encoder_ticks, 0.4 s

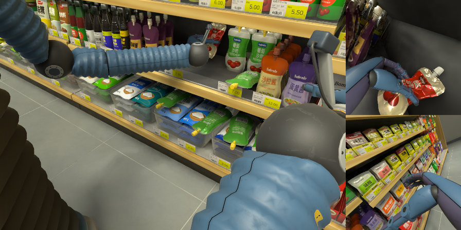R joints 30 25 -35 106 3 -32 110, 798 -17 657, 45 86 -26, 89 -46 0, 116, tips 15 -27 139, 23 111 142, 6 111 142, -11 111 137. L joints 24 21 4 71 116 66 -5, 766 749 491, 76 63 -17, 64 -77 1, 43, tips 14 2 143, 22 -55 140, 7 -57 142, -11 -58 138. Torso joints 210. Camera 468 -317 866, 10 81 -58, 99 -13 -2
2391,2327,1646,3250,2078,1685,3302,116,15,-27,139,23,111,142,6,111,142,-11,111,137,2322,2286,2099,2852,3373,2801,1987,43,14,2,143,22,-55,140,7,-57,142,-11,-58,138,210

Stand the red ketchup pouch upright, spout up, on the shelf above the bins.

2391,2327,1646,3250,2078,1685,3302,116,15,-27,139,23,111,142,6,111,142,-11,111,137,2288,2263,2108,2932,3387,2830,1931,28,15,-5,145,22,-52,140,6,-55,141,-11,-54,137,210
